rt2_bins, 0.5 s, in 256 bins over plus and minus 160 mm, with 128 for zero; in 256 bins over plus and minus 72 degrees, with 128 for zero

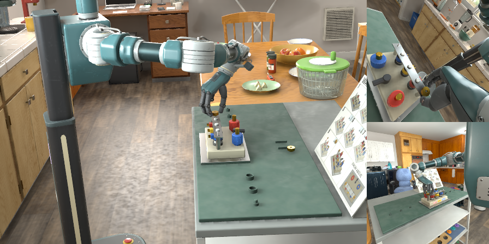R 425 -223 919, 0 1 -100, -99 -16 0, 31, tips 15 24 125, 24 70 126, 7 70 126, -10 41 66, -22 39 60. Base. Camera -216 -1800 1548, 29 88 -36, 94 -33 -5

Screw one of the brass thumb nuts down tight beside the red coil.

0 128 128 128 128 128 185 172 128 128 128 128 128 128 128 128 128 128 128 128 128 128 128 128 128 128
